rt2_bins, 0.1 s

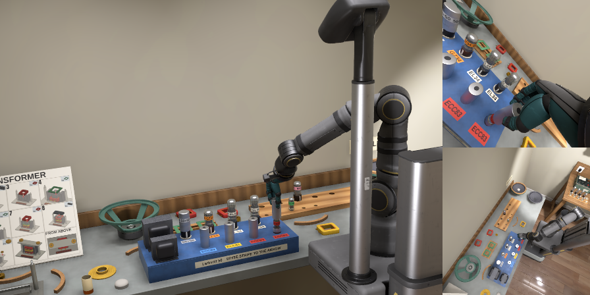R 303 234 157, -1 -3 -100, 100 1 -1, 23, tips 13 19 105, 18 54 105, 4 56 105. Base. Camera -1118 843 793, 92 -29 -28, -31 -95 -5

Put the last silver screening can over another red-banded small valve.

0 128 128 121 128 128 128 230 128 128 128 128 128 128 128 128 128 128 128 128
